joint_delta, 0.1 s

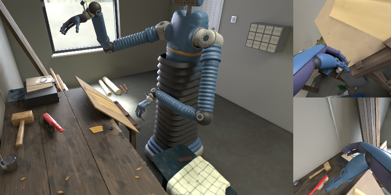R joints 63 39 -28 113 28 -104 109, 793 -298 1341, 65 41 -64, 47 -88 -8, 116, tips 15 -27 139, 23 111 142, 6 111 142, -11 112 137. L joints 25 26 -86 117 -29 -94 91, 413 -42 661, 30 2 -95, -95 -11 -30, 4, tips 14 -32 144, 24 -51 142, 6 -51 143, -9 -35 57. Torso joints 446. Camera 1142 1066 1569, -51 -71 -48, -81 58 1

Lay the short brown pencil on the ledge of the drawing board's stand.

L518467500476549549476496t501492499i499505498m500505497r500500501
